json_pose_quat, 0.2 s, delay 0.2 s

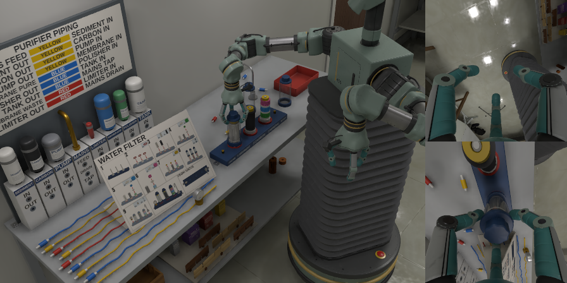R 512 -154 966, 0 -1 -100, 19 98 -1, 51, tips 0 -33 146, 29 18 146, -28 17 146. L 346 434 1122, 1 0 -100, 64 -77 1, 69, tips 0 43 147, 37 -21 147, -37 -21 147. Base. Camera 972 1310 2017, -19 -77 -60, -96 29 -6
{"right": {"position": [0.512, -0.154, 0.966], "rotation": [0.001, -0.093, -0.996, 0.004], "gripper": 0.051, "thumb": [0.000, -0.033, 0.146], "index": [0.029, 0.018, 0.146], "middle": [-0.028, 0.017, 0.146]}, "left": {"position": [0.346, 0.434, 1.122], "rotation": [0.002, 0.940, 0.342, 0.003], "gripper": 0.069, "thumb": [0.000, 0.043, 0.147], "index": [0.037, -0.021, 0.147], "middle": [-0.037, -0.021, 0.147]}, "base": [0.000, 0.000, 0.000]}

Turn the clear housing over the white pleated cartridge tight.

{"right": {"position": [0.511, -0.156, 0.965], "rotation": [0.003, -0.332, -0.943, 0.006], "gripper": 0.036, "thumb": [0.000, -0.011, 0.138], "index": [0.004, -0.001, 0.133], "middle": [-0.002, 0.002, 0.133]}, "left": {"position": [0.346, 0.434, 1.121], "gripper": 0.070, "index": [0.037, -0.022, 0.147], "middle": [-0.037, -0.022, 0.147]}}
